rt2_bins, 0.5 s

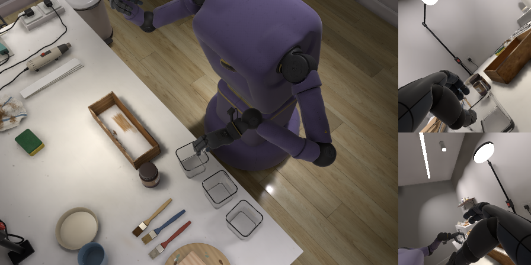R 467 -293 313, -43 87 -24, 76 50 43, 83, tips 17 -11 104, 26 92 107, 7 92 107. L 589 240 113, 49 -11 -86, -84 19 -50, 31, tips 17 -17 105, 26 -64 106, 7 -64 106. Camera 951 667 1249, -30 -38 -87, -77 64 -1

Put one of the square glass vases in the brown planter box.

0 128 128 128 128 128 128 0 128 128 128 128 128 128 128 128 128 124 127 115 127 120 134 156 128 128 128 128 128 128 128 128 128
